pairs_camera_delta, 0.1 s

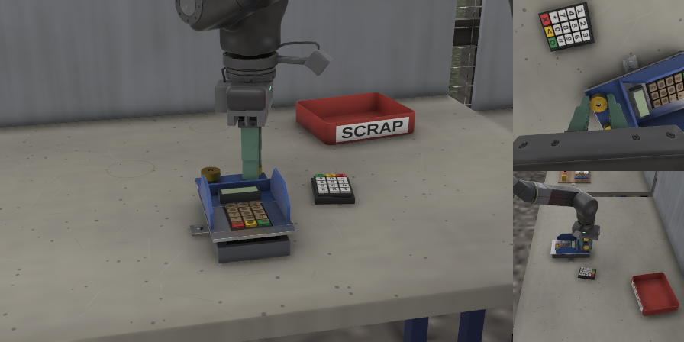R -6 -7 905, 1 93 38, -11 38 -92, 25. Base. Camera 390, -1 -93 -38

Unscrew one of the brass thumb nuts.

position x=+1 y=+0 z=-1 rotation rx=-0.4 ry=-25.8 rz=-10.9 grip=-25 | base forward=+0 left=+0 turn_left=+0.0
